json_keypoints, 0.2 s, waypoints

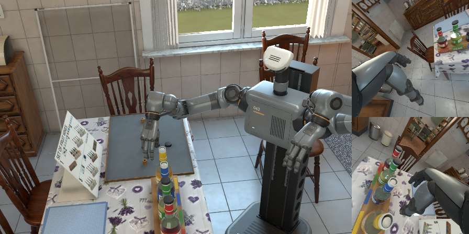R 607 -287 303, 3 0 -100, 91 42 3, 74, tips 17 1 123, 28 92 125, 6 92 125, -13 40 66. L 461 298 458, 1 -1 -100, -99 17 -1, 96, tips 17 13 122, 29 -106 123, 6 -107 125, -18 -107 121. Base. Camera 1532 725 1321, -62 -58 -53, -66 75 -4
{"right": {"points": [602.7, -286.6, 422.8, 564.1, -306.8, 301.5, 649.1, -266.9, 304.2], "thumb": [16.5, 1.4, 123.5], "index": [27.7, 91.7, 124.6], "middle": [5.6, 91.7, 124.6], "ring": [-13.1, 40.0, 66.2]}, "left": {"points": [459.6, 299.5, 578.3, 403.7, 308.4, 457.7, 518.0, 288.5, 459.0], "thumb": [16.9, 12.7, 122.0], "index": [29.1, -106.0, 123.5], "middle": [5.6, -106.9, 124.6], "ring": [-18.0, -107.0, 121.0]}, "base": [0.0, 0.0, 0.000]}

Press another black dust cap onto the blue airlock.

{"right": {"points": [568.6, -337.7, 408.5, 528.3, -356.7, 287.6, 614.6, -319.4, 289.5], "thumb": [16.4, 1.2, 123.4], "index": [27.8, 91.7, 124.6], "middle": [5.6, 92.5, 124.5], "ring": [-13.3, 40.0, 66.4]}, "left": {"points": [459.3, 299.3, 578.4, 403.5, 308.4, 457.7, 517.8, 288.5, 459.1]}, "base": [0.1, -0.2, 0.001]}
